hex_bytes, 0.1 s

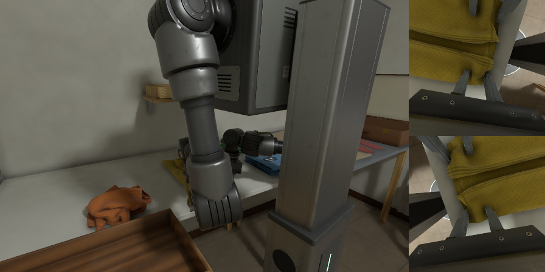R 89 456 788, -15 98 -9, -48 0 88, 39. L -16 457 721, 15 98 9, 48 1 -88, 33. Base. Camera 1234, 0 29 96, 100 0 0

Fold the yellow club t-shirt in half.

8018118007FB7FC7FAB3F8047F57FC800800800BAD800800800
